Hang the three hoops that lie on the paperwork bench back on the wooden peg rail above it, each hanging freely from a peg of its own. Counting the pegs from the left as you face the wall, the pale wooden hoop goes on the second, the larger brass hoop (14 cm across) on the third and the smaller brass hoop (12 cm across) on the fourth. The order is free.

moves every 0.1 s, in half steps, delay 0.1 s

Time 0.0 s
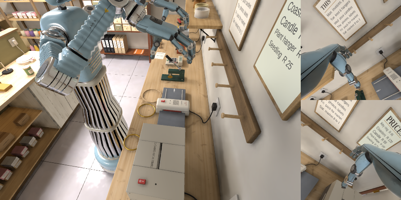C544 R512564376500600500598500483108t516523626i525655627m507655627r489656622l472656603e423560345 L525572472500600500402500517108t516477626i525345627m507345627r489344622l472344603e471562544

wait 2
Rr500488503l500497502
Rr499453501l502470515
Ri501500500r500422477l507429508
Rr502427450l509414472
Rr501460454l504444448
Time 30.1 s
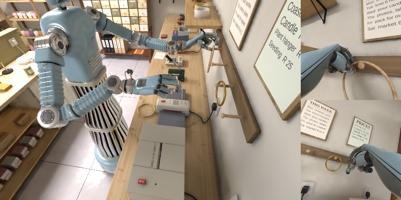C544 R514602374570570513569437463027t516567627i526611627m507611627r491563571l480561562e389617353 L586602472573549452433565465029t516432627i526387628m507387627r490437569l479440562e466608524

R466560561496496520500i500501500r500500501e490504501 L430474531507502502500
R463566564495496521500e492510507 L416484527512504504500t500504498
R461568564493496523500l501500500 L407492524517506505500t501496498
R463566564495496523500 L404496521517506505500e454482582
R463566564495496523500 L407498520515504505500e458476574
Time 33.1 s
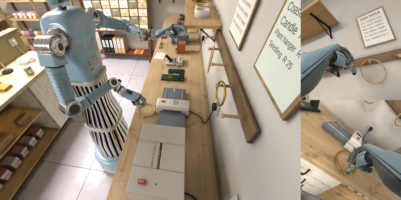C544 R465696444495600501598505482027t516567626i526611627m507610627r491563572l480560563e382642391 L539596487565566461426566486036t516437627i526385627m507385627r491436571l480440563e443600565

R496536501
R494538500
R485534501
R473528503e487500498 L497500499
R458516506499500498500
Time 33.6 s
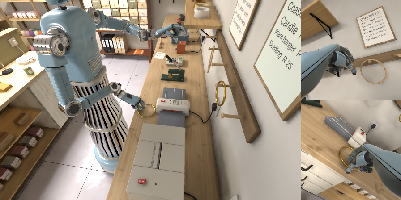C544 R463706444495600501598505482027t516567626i526611627m507610627r491563572l480560563e380642393 L539596487565566461426565486036t516437627i526385627m507385627r491436571l480440563e443600565

R446504510
R442504510499500498500
R446506508499500496500
R458512506
R474516505501500497500
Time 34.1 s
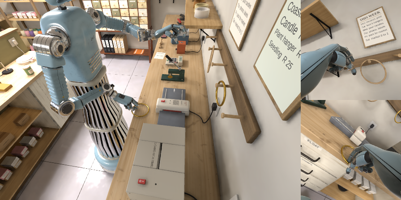C544 R449708447498600500598502482027t516567626i526611627m507610627r491563572l480560563e370642393 L538596487565566461426566486036t516437627i526385627m507385627r491436571l480440563e443600565

R484516503
R488514502499500498500
hold
R494510500
Rm500497500
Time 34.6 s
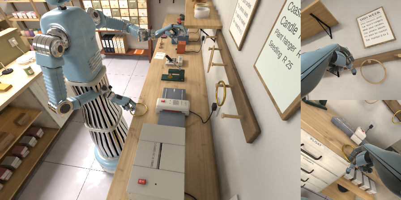C544 R446710447502600500598498482028t516567626i526611627m507613627r491563572l480560563e367641394 L538596487565566461426566486036t516437627i526385627m507385627r491436571l480440563e443600565

Rm500496500
Rt500499501i500496500m499500500
Ri500494499m500499500
hold
Rt500501500i500495499
Rt500502500i500496500
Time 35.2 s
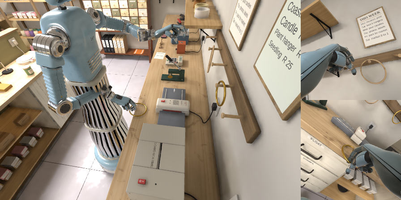C544 R446710447502600500598498482027t516566627i526605626m507614627r491563572l480560563e367641394 L538596487565566461426566486036t516437627i526385627m507385627r491436571l480440563e443600565

Ri500496500
Rt500502500i499496500
Rt501503500i499496500m500499500
Rt501503500i499496500
Rt501504500i499496500
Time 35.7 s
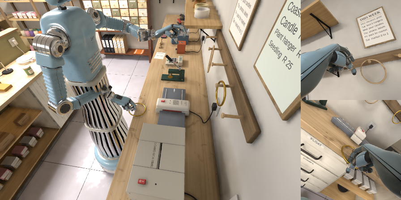C544 R446710447502600500598498482019t517570627i525599626m507614626r491563572l480560563e367641394 L538596487565566461426566486036t516437627i526385627m507385627r491436571l480440563e443600565

Rt500502500i499496500
Rt500504500i500498500
Rt500504499m500499500
R497506499t499501499i501499501m500496501
R497494499t499503499i501498501e506498492
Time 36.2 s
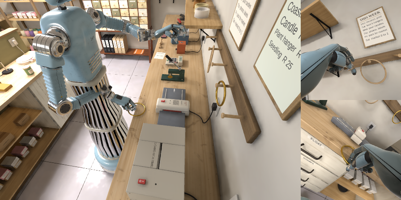C544 R446710447501600500598499482012t517577627i525595626m507614626r491563572l480560563e367641394 L538596487565566461426566486036t516437627i526385627m507385627r491436571l480440563e443600565

R499478498t499494501
R504454499m500495500
R506440498m500495500 L500500500
R518434496499500498500m500495500
R532432493500500494500m500495500e515500488
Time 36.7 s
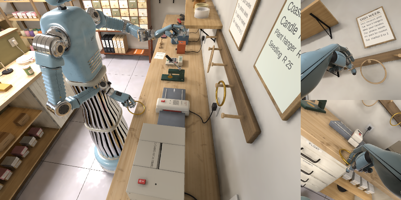C544 R447699447500600500598500482012t516571628i526593627m507607627r491563572l480560563e366641392 L538596487565566461426566486036t516437627i526385627m507385627r491436571l480440563e443600565

R545430491501502491500m500495500e526502489
R554432490501502491500m500495500e532502493
R558432490502502489500m500495500e534502494
R557430488502502487500m500495500e534502494
R557428487501502485500m500495500e534502494
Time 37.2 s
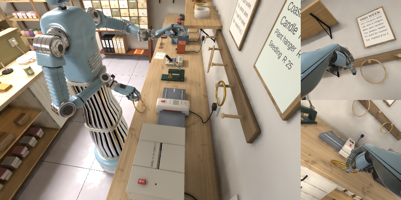C544 R461680445509600502598491481009t516570628i526593627m507599627r491563572l480560563e373641389 L538596487565566461426566486036t516437627i526385627m507385627r491436571l480440563e443600565

R558424484501502485500t500502500m500499500e536500494
R557420482503502484500t501509498i500498500m500500499r500500499l500500499e539500495
R557420482502502482500t501512497i499497499m500498499r500499496l501500496e540498494
R555420483502502482500t501512496i499496498m500496498e543496496
R555418483502504482500t500508497m500496499r500500496l501500496e545496497
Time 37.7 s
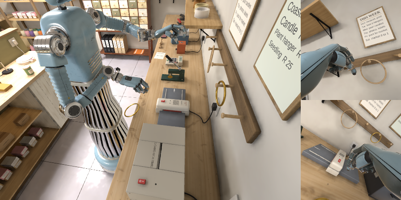C544 R478658440524597503595477479000t517580626i525591627m507595626r491563569l480560560e384641388 L538596487565566461426566486036t516437627i526385627m507385627r491436571l480440563e443600565

R557418480502504482500r500500496l501500496e549494496
R559420480502502482500r499500496
R560422479502502480500t500493502i500502501m500500502r499501505l500500505
R563424480501504478500
R565426480503504478500e551486495
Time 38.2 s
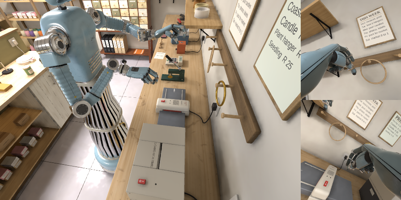C544 R495636435540591504589462476000t516579626i525592627m507593627r490563568l479560560e397639387 L538596487565566461426566486036t516437627i526385627m507385627r491436571l480440563e443600565

R565430480503504478500r500500502e550482491
R566432477502504476500e544482493
R570434476504504475500e543482496
R572438475504504475500t500496501e541482496
R574440474503504473500t500499500i500498500m500498499r500500497l501500498e540482499
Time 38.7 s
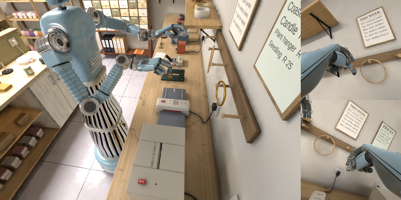C544 R515616428559581505578445471001t516575627i525593627m507593628r490563572l479561563e411634385 L538596487565566461426566486036t516437627i526385627m507385627r491436571l480440563e443600565

R576442476503504471500t500504499i499496499m499496498r500500496l501500496e539482503
R576446476503504473500t501506497m499496498r500500496e541482507
R578450475504502475500t500500499i501502501m500502501r500500502l501500502e544480510
R581454476503502478500t500498501i501503501e545476514
R578464479502502482500t500498501e546474516
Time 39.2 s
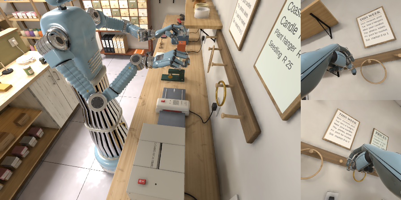C544 R538600421576564505562429467000t516577625i525591627m506591627r491563570l480560561e424628386 L538596487565566461426566486036t516437627i526385627m507385627r491436571l480440563e443600565

R571474484502502489500e546474516
R561484487e539474514
R552490490e532476512
R538496493t500497501i500499500m500499500e524482509
R526500495t500500499i499498499m500498499r500500497l500500498
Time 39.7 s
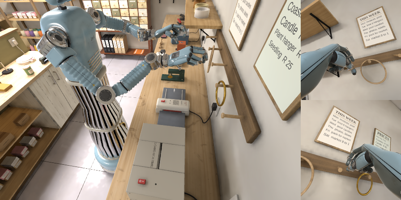C544 R556594418581559505557425466001t516576626i526593628m507593627r491563571l480560562e435621390 L539596487565566461426566486036t516437627i526385627m507385627r491436571l480440563e443600565

R512500498t500504498i499496498m500496498r500499496l501500496
Rt500505497
Rr500500496l501500496
Rt500500501i501503501m500504501r500501504l500500504
R497500499t500497502i501514501m500515501r499501504l501499504
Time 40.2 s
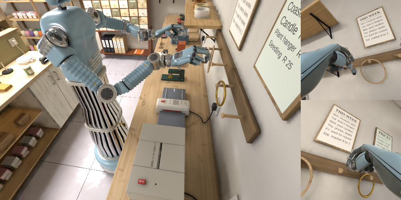C544 R558594417581559505557425465000t516578624i525590626m507589626r491562566l480561558e438619391 L538596487565566461426566486036t516437627i526385627m507385627r491436571l480440563e443600565

R488502496498498501500t500490504i501524502m500523502r499500503
R472506493496494501500t500488502i500522501m500521501r500500501l500501501
R456508488495490504500i499514500m500513500l500501501
R438510481494486506500
R423514478491482510500t500494501e439500415
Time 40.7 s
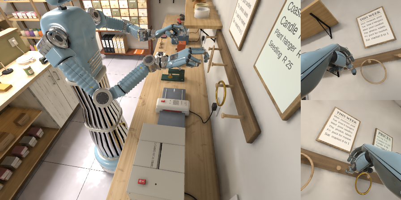C544 R551595415579561507560426471034t516566628i525617628m507616627r491563571l479561563e433621386 L539596487565566461426566486036t516437627i526385627m507385627r491436571l480440563e443600565

R411518476489480510500t500496499m500501500l501500500e429488404
R405520476489478510500t500498498e418480404
R403522477489478510500e412468406
R404526474489478510500
R406530473488476513500
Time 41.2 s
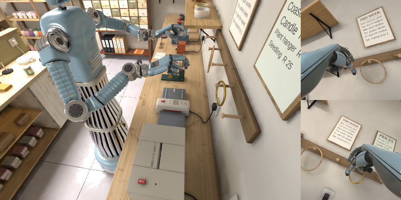C544 R525601409571569515570429491041t516560627i525618627m507617627r491563571l480561563e412618361 L538596487565566461426566486036t516437627i526385627m507385627r491436571l480440563e443600565

R408536473488476513500
R410540472489476512500
R412542473489476512500
R414546473488476513500
R416550472488476513500
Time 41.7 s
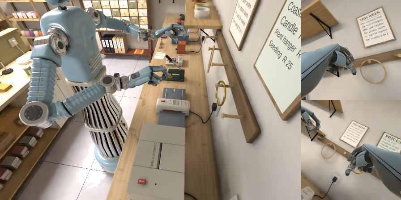C544 R500612402559578521577438515040t516560627i525618627m507617627r491563571l480561563e385603344 L538596487565565461426566486036t516437627i526385627m507385627r491436571l480440563e443600565

R418552471487476511500
R420556471488476513500
R420556471488476513500
R420556471488476513500
R420558471488476513500
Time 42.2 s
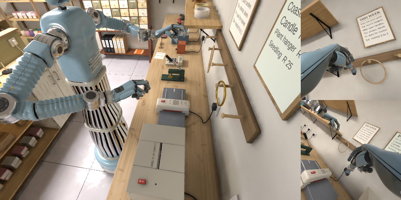C544 R477627394545586522577450540040t516560627i525618627m507617627r491563571l480561563e363590341 L538596487565566461426566486036t516437627i526385627m507385627r491436571l480440563e443600565

R419556469488476513500e458470506
R420556471488476513500
R422560472486476513500
R425564473486476513500
R428568476488476513500
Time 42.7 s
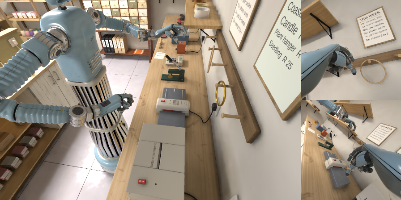C544 R454643386530593520570464562040t516560627i525618627m507617627r491563571l480561563e351582343 L538596487565565461426566486036t516437627i526385627m507385627r491436571l480440563e443600565

R432574481488476513500
R438582486486476513500
R447588489486476513500
R456592494486476513500
R461594499488478513500
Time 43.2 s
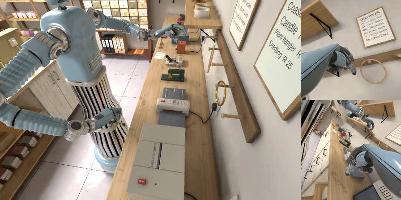C544 R436666382516598513556480580040t516560627i525618627m507617627r491563571l480561563e352583342 L538596487565566461426566486036t516437627i526385627m507385627r491436571l480440563e443600565

R467592503488480513500
R472590505487480511500e530550507
R479582505489482510500
R481570507491484510500
R484556503492488507500
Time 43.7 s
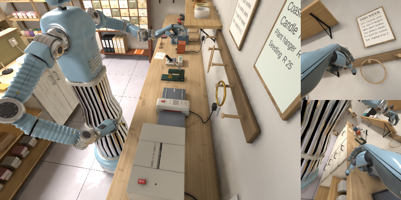C544 R428691383504600505541494591040t516560627i525618627m507617627r491563571l480561563e361596344 L538596487565566461426565486036t516437627i526385627m507385627r491436571l480440563e443600565

R486544503493490505500
R491530503495492504500
R494520502497496503500
R498510501498498501500
hold
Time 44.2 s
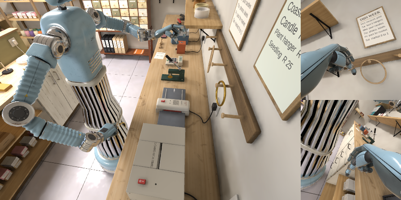C544 R425701383500600501534499594040t516560627i525618627m507617627r491563571l480561563e366602345 L538596487565566461426566486036t516437627i526385627m507385627r491436571l480440563e443600565

hold
R501510510496496499500
R503524520492492501500
R505538532487486500500
R506548542485480499500
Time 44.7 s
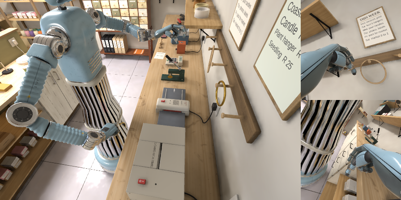C544 R426705386500600496530504595040t516560627i525618627m507617627r491563571l480561563e367604346 L538596487565566461426566486036t516437627i526385627m507385627r491436571l480440563e443600565

R507556551483476500500
R506560553481476500500
R506558555480476498500
R506556555480478498500
R508554552481478500500
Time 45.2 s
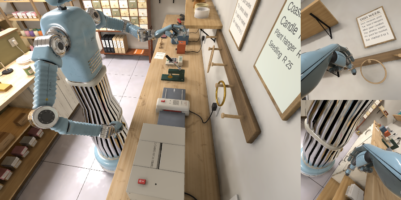C544 R428721400503598479508521598040t516560627i525618627m507617627r491563571l480561563e380613350 L538596487565566462426565486036t516437627i526385627m507385627r491436571l480440563e443600565

R508552552483478500500e546542541
R508550552485480499500
R506548553483480500500
R508546552483480500500
R510546552485480499500
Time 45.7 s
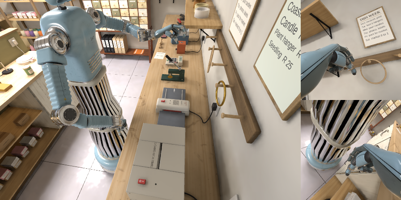C544 R430736414509593464488537592040t516560627i525618627m507617627r491563571l480561563e394625362 L538596487565566461426566486036t516437627i526385627m507385627r491436571l480440563e443600565

R507546551485482501500
R506542549485482501500
R506536540489484500500
R505528532491488499500
R503518522493492498500
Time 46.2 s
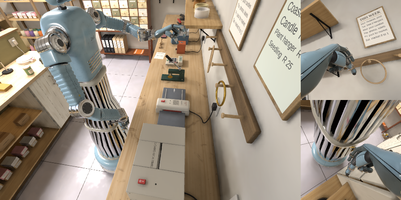C544 R433747426515588455473548584040t516560627i525618627m507617627r491563571l480561563e404634379 L539596487565566461426565486036t516437627i526385627m507385627r491436571l480440563e443600565

R502510512
R499504504500498500500
hold
R500500500
hold
hold
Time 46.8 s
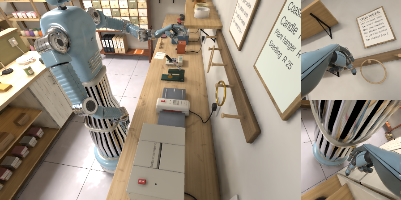C544 R433749428517587453471550581040t516560627i525618627m507617627r491563571l480561563e406636385 L538596487565566461426566486036t516437627i526385627m507385627r491436571l480440563e443600565

R500500500e515494495
Re529488492
Re532484495
Re533484497
R495502498503508501500t500505499i500495500m500495500e517490494
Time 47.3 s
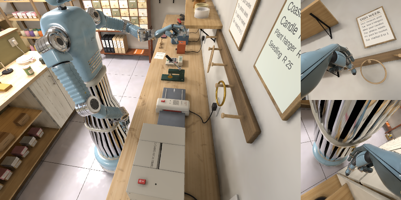C544 R433749428517587453471550581040t516560627i525618627m507617627r491563571l480561563e411634384 L539596487565566461426566486036t516437627i526385627m507385627r491436571l480440563e443600565

R485508495509520501500
R479514488513528500500t500505499i500495500m500495500
R479516482512532498500i500499500m500499500
R483514481511534496500t500504500i500497500m500497500r500500498l500500498
R486512477509534497500t500499500i500499500m500499500r499500500l501500500
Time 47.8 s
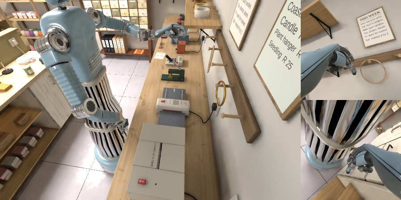C544 R429753426508590458491543590028t516567626i525612628m507612627r491563571l480561563e407634380 L538596487565566461426566486036t516437627i526385627m507385627r491436571l480440563e443600565

R489512474507534495500t500499500
R493512468506536494500l501500501
R496512465504536494500
R498510465502534493500
R500510464499534492500e475498490
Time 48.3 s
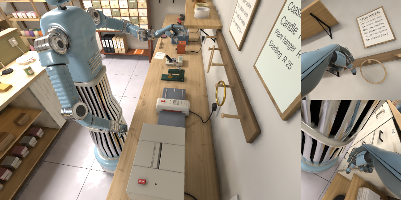C544 R426756418498593463524537590027t516567626i525611628m507611627r490563571l479560563e395635377 L538596487565566461426566486036t516437627i526385627m507385627r491436571l480440563e443600565

R502510463499536492500e484498491
R504508463499536492500e505494490
R502508457495534491500e518490490
R505508454493534492500e506494494
R503508454491534493500e491500499
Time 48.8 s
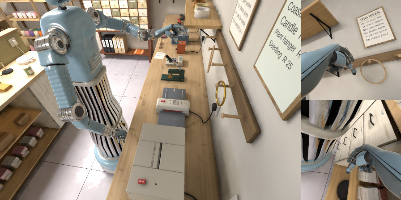C544 R427758406492592462556536575027t516567626i525611628m507611627r490563571l479560563e393633374 L539596487565566461426566486036t516437627i526385627m507385627r491436571l480440563e443600565

R504506456491534493500e479504501
R501506455491534493500e474506505
R501504455490534491500e479506505
R501502460488534491500
R501502460487532494500
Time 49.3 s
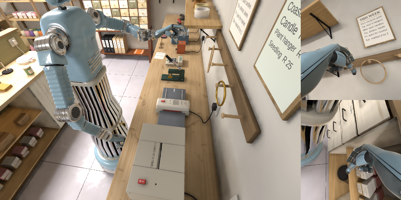C544 R427760394486590458580536549027t516567626i525611628m507611627r490563571l479560563e389634374 L538596487565566461426566486036t516437627i526385627m507385627r491436571l480440563e443600565

R497502461488532496500
R493504468490534497500
R486508479494536500500
R482510496498534505500
R479514514503534509500
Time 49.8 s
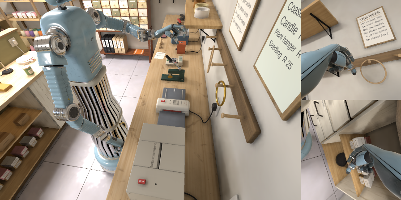C544 R424761385472586458591537517027t516567626i525611628m507611627r490563571l479560563e385636378 L538596487565566461426566486036t516437627i526385627m507385627r491436571l480440563e443600565

R479516526506534511500
R483514536508532510500
R487512543510532511500
R496510548511532513500
R503506556513530512500e524508526
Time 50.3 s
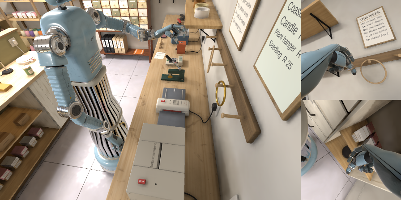C544 R418765395452585477588547491027t516567626i525611628m507611627r490563571l479560563e385640384 L538596487565566461426566486036t516437627i526385627m507385627r491436571l480440563e443600565

R507502561513530512500e526506525
R510500564513532512500e524506528
R516496571515530514500
R521492573517528513500
R526488574518528515500
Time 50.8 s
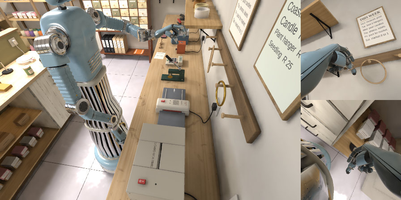C544 R421765414439579504576560473027t516567626i525611628m507611627r490563571l479560563e391642392 L538596487565566461426566486036t516437627i526385627m507385627r491436571l480440563e443600565

R526484574516526516500
R524482570515522514500
R521482560515518512500
R516484547512514511500
R512486536511510507500e519498506
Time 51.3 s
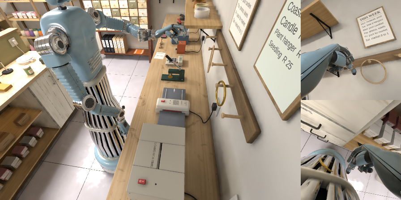C544 R427760435433568529560573468027t516567626i525611628m507611627r490563571l479560563e398642400 L538596487565566461426566486036t516437627i526385627m507385627r491436571l480440563e443600565

R509490526508508506500e517496500
R505494515505504502500e513498500
hold
R500498500
hold
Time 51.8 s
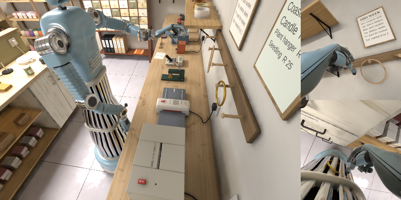C544 R429758440433565536557576469027t516567626i525611628m507611627r490563571l479560563e402642401 L538596487565566461426566486036t516437627i526385627m507385627r491436571l480440563e443600565

hold
R498496488 L490506497501500504500t500513500i500487500m500487500
R495490474500496500500 L478514493505502509500t500520500i500480500m500480500
R492482458500494500500 L466520487508506516500e499474515
R487476445499492498500 L456528484510506522500e501468516
